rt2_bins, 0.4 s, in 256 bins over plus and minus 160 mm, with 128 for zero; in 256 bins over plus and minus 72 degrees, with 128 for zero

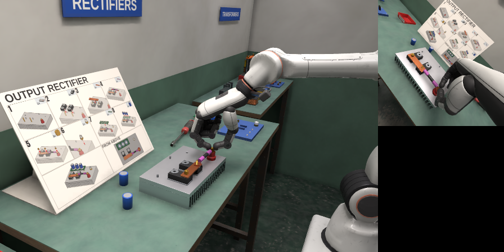R 488 152 75, 0 0 -100, 93 37 0, 0, tips 24 53 155, 26 78 157, 9 62 102, -14 57 91, -31 56 82. Base. Camera 155 950 476, 43 -83 -36, -88 -48 6

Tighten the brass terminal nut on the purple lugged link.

0 128 128 127 129 128 94 255 128 129 127 128 127 127 128 128 127 128 129 127 129 128 127 128 128 128
